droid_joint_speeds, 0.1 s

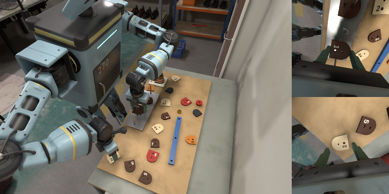R joints 93 78 -123 140 -124 67 8, 228 -325 59, 1 0 -100, 87 -49 1, 70. L joints 87 2 -102 109 74 -83 19, 265 -63 97, 1 0 -100, 100 0 1, 61. Torso joints 508. Base. Camera 546 -603 840, -27 62 -73, 93 37 -4

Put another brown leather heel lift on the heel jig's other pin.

[0.00, 0.00, 0.00, 0.00, 0.00, 0.00, 0.00, 0.36, -0.05, 0.00, -0.05, -0.04, -0.06, 0.04, -0.02, 0.53, 0.000, 0.000, 0.000, 0.00]
